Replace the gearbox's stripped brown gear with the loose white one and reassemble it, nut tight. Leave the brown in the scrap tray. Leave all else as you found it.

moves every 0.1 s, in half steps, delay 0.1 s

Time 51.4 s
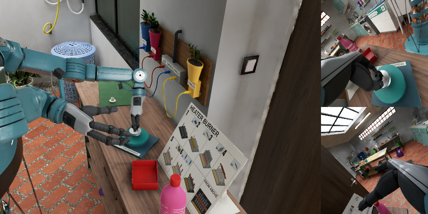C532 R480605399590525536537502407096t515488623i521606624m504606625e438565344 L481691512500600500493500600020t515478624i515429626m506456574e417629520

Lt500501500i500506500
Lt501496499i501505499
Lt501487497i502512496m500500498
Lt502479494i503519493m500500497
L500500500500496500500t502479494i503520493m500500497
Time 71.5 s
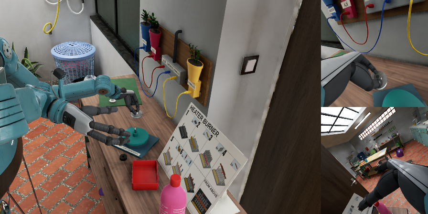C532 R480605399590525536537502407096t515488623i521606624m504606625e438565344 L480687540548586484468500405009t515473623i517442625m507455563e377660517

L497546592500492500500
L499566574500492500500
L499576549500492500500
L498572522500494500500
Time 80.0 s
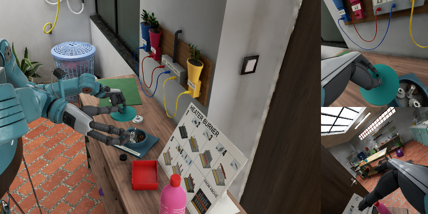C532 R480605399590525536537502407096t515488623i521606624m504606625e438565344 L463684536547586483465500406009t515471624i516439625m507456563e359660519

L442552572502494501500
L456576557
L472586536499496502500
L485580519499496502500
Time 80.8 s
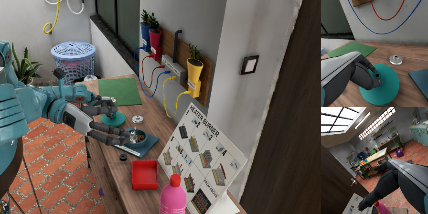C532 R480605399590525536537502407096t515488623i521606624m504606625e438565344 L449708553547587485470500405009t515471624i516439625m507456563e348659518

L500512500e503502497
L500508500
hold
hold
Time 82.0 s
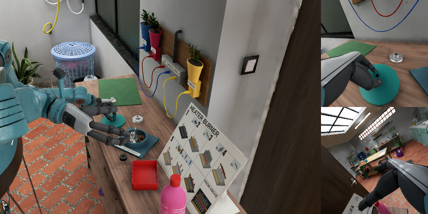C532 R480605399590525536537502407096t515488623i521606624m504606625e438565344 L449710553547587485470500405012t515473624i515437626m507456563e348660517

Lt500501500i500498500
Lt500502500i500498500
Lt500506500i500492500m500500502
Lt500505500i500493500m500501507
Lt500502500m500502508
Lm500501507
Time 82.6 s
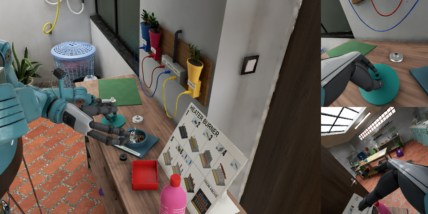C532 R480605399590525536537502407096t515488623i521606624m504606625e438565344 L449710553547587485470500405020t515478624i515430626m507456566e348660517

L498494501m499500504
L493484502m499499503
L491464502501498502500
L499438498502496509500
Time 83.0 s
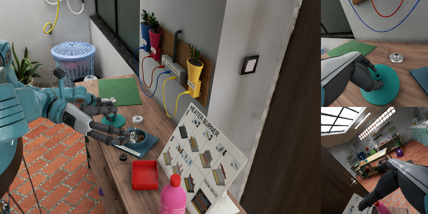C532 R480605399590525536537502407096t515488623i521606624m504606625e438565344 L448709553547587485470500405020t515478624i515428626m506457573e348659517

L511416490502494515500
L522404485503494521500e544484538
L534404474504492526500e574484540
L547414461505490528500
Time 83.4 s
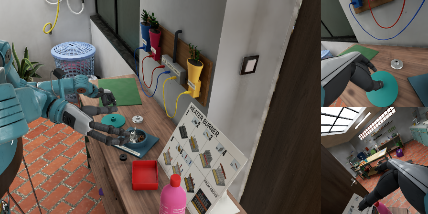C532 R480605399590525536537502407096t515488623i521606624m504606625e438565344 L449693552539591488474499404020t515478624i516428626m506457574e351657522

L560434445506490531500
L569458433505490530500
L575480427505490528500
L580492424504492526500
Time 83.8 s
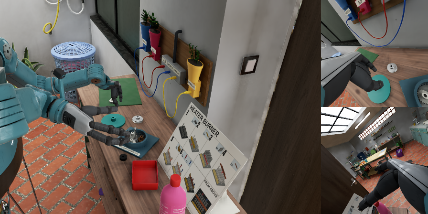C532 R480605399590525536537502407096t515488623i521606624m504606625e438565344 L460680542520598494481498402020t515478624i516428626m506457574e376655524

L582498424504492526500
L584498425504492524500
L584500425506492524500
L585502427506492524500
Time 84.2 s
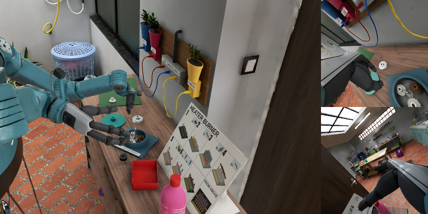C532 R480605399590525536537502407096t515488623i521606624m504606625e438565344 L476679526502600498488498401020t515478624i516428626m506457574e403651512

L568522439505494520500
L537558460503496513500
L509584482
L497588495
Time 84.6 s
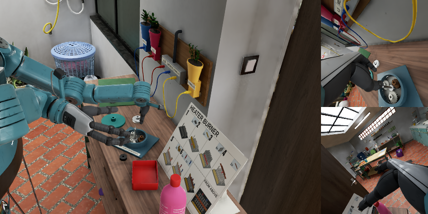C532 R480605399590525536537502407096t515488623i521606624m504606625e438565344 L489684513487599502493501400020t515478624i516428626m506457574e421641496

L494572500
L496546499
L498526499
L498514501
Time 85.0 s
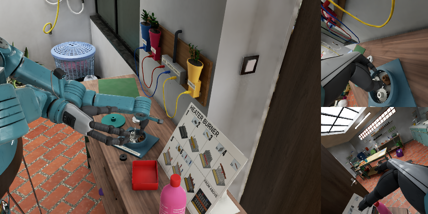C532 R480605399590525536537502407096t515488623i521606624m504606625e438565344 L489698513486599501493500400020t515478624i516428626m506457574e420643492

L499506502
hold
hold
hold
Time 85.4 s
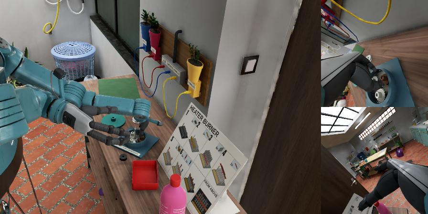C532 R480605399590525536537502407096t515488623i521606624m504606625e438565344 L489700513487599501493500400020t515478624i516428626m506457574e420643492

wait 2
L500506500t500496500i499505500
L500514500
L500518500t501500500i500502499
L500520500t501494499i501507498m500500499
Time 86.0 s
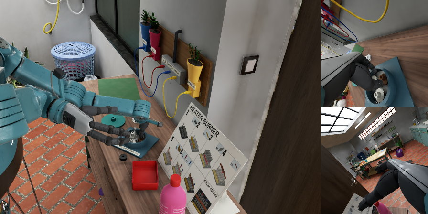C532 R480605399590525536537502407096t515488623i521606624m504606625e438565344 L489702513486599501493500400015t515475624i515432626m506457574e421643492

L498520499t500499500i500502500m501500500
L500518500t500497500i500503500
L500514500t500490498i501510498m500500498
Lt500500501i500499500m499500501
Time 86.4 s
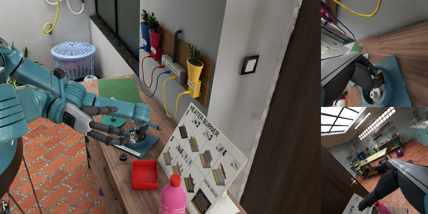C532 R480605399590525536537502407096t515488623i521606624m504606625e438565344 L488706513486599501493500400011t516472624i515436625m507457574e421643490

L500502500
Lt500506501i499493501
L500502500t500503500
Lt500501500i500499501
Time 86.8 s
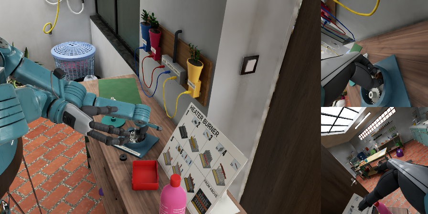C532 R480605399590525536537502407096t515488623i521606624m504606625e438565344 L488707513487599501493500400012t515473625i515434625m506457575e421643490

hold
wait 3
Lt500494500i500507500
hold
Lt500494500i500508500
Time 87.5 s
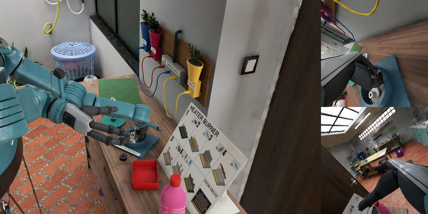C532 R480605399590525536537502407096t515488623i521606624m504606625e438565344 L489707513487599501493500400009t515470625i516437626m506457575e421642490

Lt500495500i501508500
Lt500497500i501508500
Lt500494498i501508497m500500499
Lt501488496i502512495m501500497
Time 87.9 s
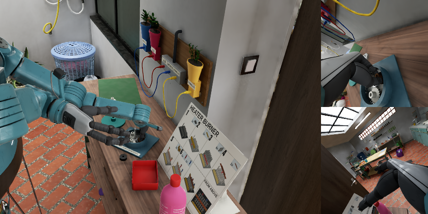C532 R480605399590525536537502407096t515488623i521606624m504606625e438565344 L489707513487599501493500400003t515468625i516443627m506457574e421642490

Lt502482493i503516492
L500492500m500500497
L500480500t502482494i503517493m500500497
L500462500t501483495m500500497
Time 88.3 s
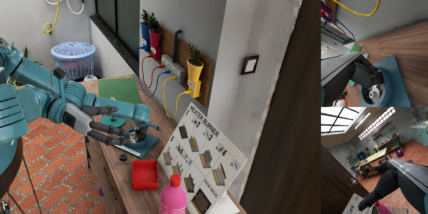C532 R480605399590525536537502407096t515488623i521606624m504606625e438565344 L489706513487599501493500400001t516466624i516443626m506457571e421643490

L500446500m500500497
L502430501
L508416500t502483495m500500497e509482521
L512414495499504502500
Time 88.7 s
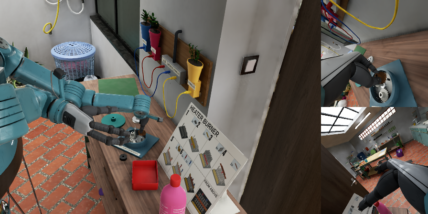C532 R480605399590525536537502407096t515488623i521606624m504606625e438565344 L489693513487599501493500400001t514466624i518443626m506456568e420643493

L513420483499510502500t503483494m500500497
L509442467500518500500
L504470452500528500500
L503492443499536502500t504484494m500499498
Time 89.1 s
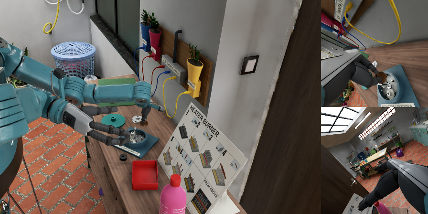C532 R480605399590525536537502407096t515488623i521606624m504606625e438565344 L491679508487599503483500401001t515466624i518443626m506456564e422640495

L502500438499538502500
L504502437500538500500
L504504437500538500500
L504506439500538500500
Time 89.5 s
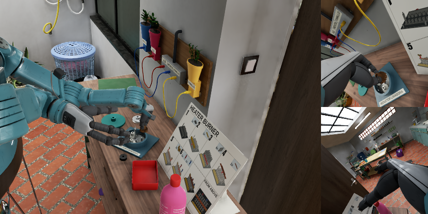C532 R480605399590525536537502407096t515488623i521606624m504606625e438565344 L492679495488599506457500410002t516466624i518443626m506455563e419644494

L504510439500538500500
L506512439498540499500
L507514440498540499500
L507516440500538500500e495506497
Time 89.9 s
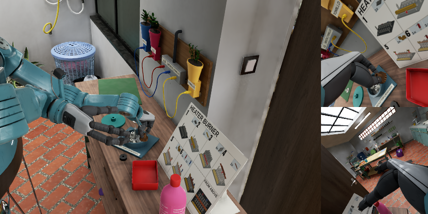C532 R480605399590525536537502407096t515488623i521606624m504606625e438565344 L493681483490599509433500426002t516466624i518443626m506455563e417647492

L507516440500538500500
L507516442500538500500
L507516440498538499500
L509518442498538499500
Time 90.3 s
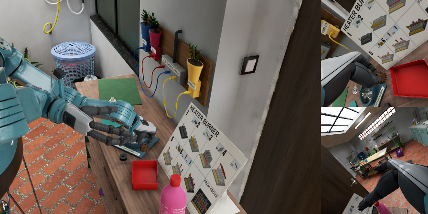C532 R480605399590525536537502407096t515488623i521606624m504606625e438565344 L494684470493599512415500447002t516466624i518443626m506455563e416649490

L507522448500538500500
L505530456500538500500t504483495
L503536466498538499500
L502542476498538499500
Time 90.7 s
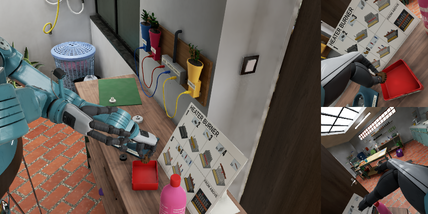C532 R480605399590525536537502407096t515488623i521606624m504606625e438565344 L496689460496599514404500472002t517466624i518443626m506455563e415650489

L502548484500538500500
L500554492500534500500
L498558499498526499500
L498552499498518499500
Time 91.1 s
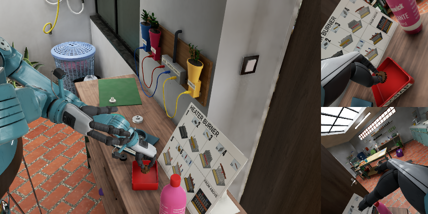C532 R480605399590525536537502407096t515488623i521606624m504606625e438565344 L496700457500599514400500498002t518466625i518443626m506455563e412652491

L500540500
L500528500
L500520500
L500514500
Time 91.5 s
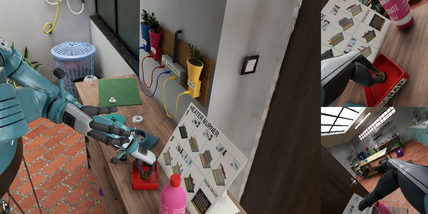C532 R480605399590525536537502407096t515488623i521606624m504606625e438565344 L496708457500599514400500503002t518466625i518443626m506455563e411653491

hold
hold
hold
Lt500491497i500509497
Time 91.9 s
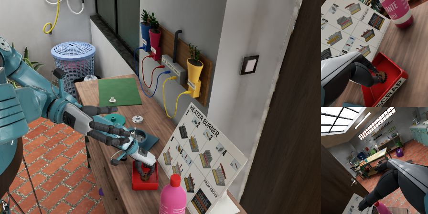C532 R480605399590525536537502407096t515488623i521606624m504606625e438565344 L496709457501599514400500503002t518466625i518443626m506455563e410653491

Lt500499500i500501500
Lt500501500i500499500
Lt500502500i500499500
Lt500502500i500498500
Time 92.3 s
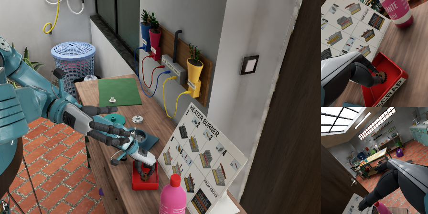C532 R480605399590525536537502407096t515488623i521606624m504606625e438565344 L496709457501599514400500503005t518468625i517441626m506455563e410653491

Lt500502500i500498500
Lt499507499i499492499m500501504
Lt499507499i499491499
Lt498505500m500500506
Li499497500m500500506
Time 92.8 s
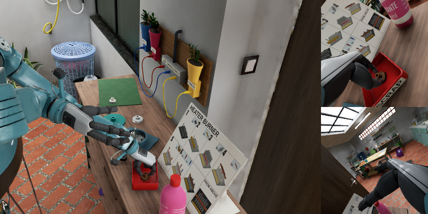C532 R480605399590525536537502407096t515488623i521606624m504606625e438565344 L496709457501599514400500503013t517474624i516434625m506456566e410653491

Lm500500506
Lm500500502
L500494500m500500502
L500480500m500500502e506494510
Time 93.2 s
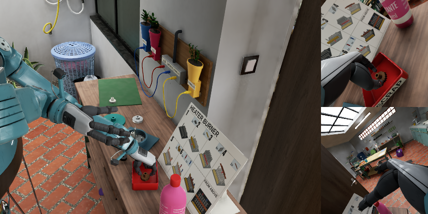C532 R480605399590525536537502407096t515488623i521606624m504606625e438565344 L496709457501599514400500503017t516476625i516430625m506456572e410653491

L500458500e508490517
L499430502500496500500
L493416519500494500500
L484416543500492500500
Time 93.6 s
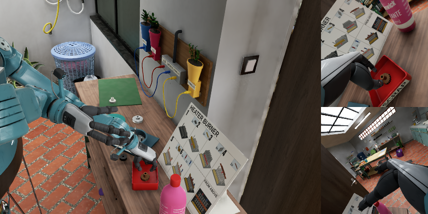C532 R480605399590525536537502407096t515488623i521606624m504606625e438565344 L496701457501599514400500502017t516476625i515430625m506457574e412652493

L473434571500490500500
L466458592499490502500
L461476601501490502500
L461484603502490501500
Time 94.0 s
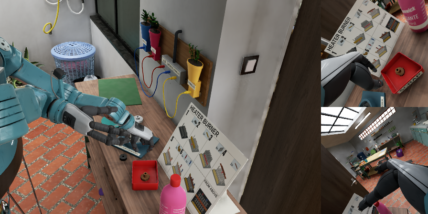C532 R480605399590525536537502407096t515488623i521606624m504606625e438565344 L491687470500599513400501496017t516476625i515430625m506457574e408651505

L461486603500492500500e451486576
L461486603500492500500e449480576
L461486603500490500500e448476571
L461488603499490502500
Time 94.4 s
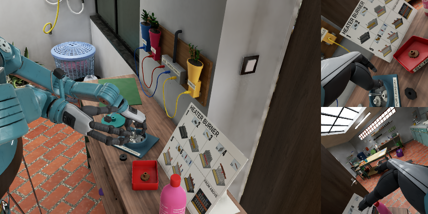C532 R480605399590525536537502407096t515488623i521606624m504606625e438565344 L483683492499599514401501490017t515476625i515430625m506457574e397648521

L461490603499492502500
L460494605502492501500
L460496605502490501500
L461498603500490500500
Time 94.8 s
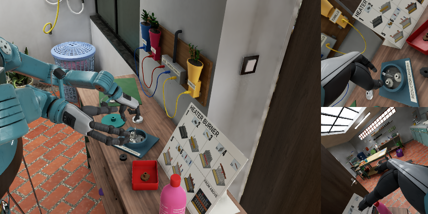C532 R480605399590525536537502407096t515488623i521606624m504606625e438565344 L474681514498599514401500483017t515476625i515430625m506457574e385642534

L461500603500490500500
L460504605500492500500
L460506605500492500500
L460508605500490500500
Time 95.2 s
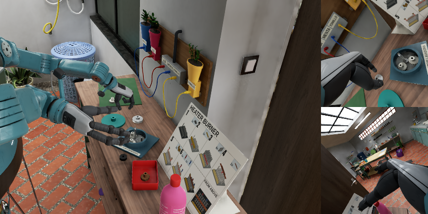C532 R480605399590525536537502407096t515488623i521606624m504606625e438565344 L466681536497599513403500477017t515476625i515430625m506457574e373633544

L461508603500490500500
L461510603500492500500
L459512603502492501500
L458512605502490501500
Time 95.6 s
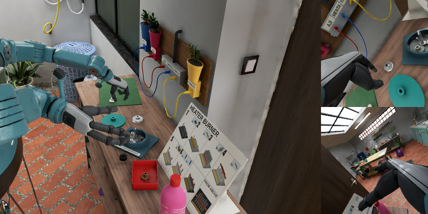C532 R480605399590525536537502407096t515488623i521606624m504606625e438565344 L458683558497599513404501470017t515476625i515430625m506457574e364622550

L460512605500490500500e491458512
L461514603500492500500e496466509
L461516603500492500500
L461518601500490500500
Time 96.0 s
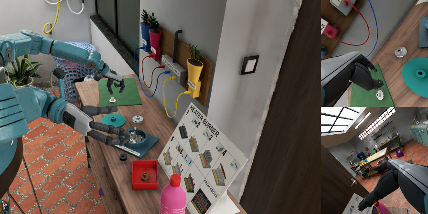C532 R480605399590525536537502407096t515488623i521606624m504606625e438565344 L449685579496599513407501465017t515476625i515430625m506457574e361613552

L467526586502492501500
L476544562501494502500
L485552535
L494542517
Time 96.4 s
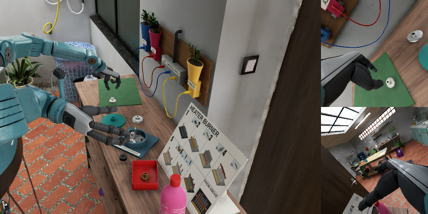C532 R480605399590525536537502407096t515488623i521606624m504606625e438565344 L442691597495599512409500459017t515476625i515430625m506457574e363618551

L498526506
L499514502
hold
hold
